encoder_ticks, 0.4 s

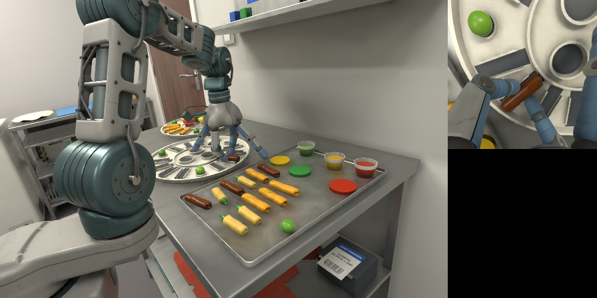R joints 21 -49 17 102 0 60 3, 550 116 29, 0 0 -100, 90 43 0, 17, tips 0 -18 158, 117 0 145, 0 18 158, -117 0 144. Torso joints 469. Base. Camera 187 -472 320, 48 80 -37, 82 -56 -14
2290,1491,2244,3212,2045,2736,2077,17,0,-18,158,117,0,145,0,18,158,-117,0,144,469,0,0,2048

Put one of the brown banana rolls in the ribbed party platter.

2291,1497,2227,3204,2045,2761,2076,26,0,-22,158,116,0,145,0,22,158,-117,0,144,469,0,0,2048
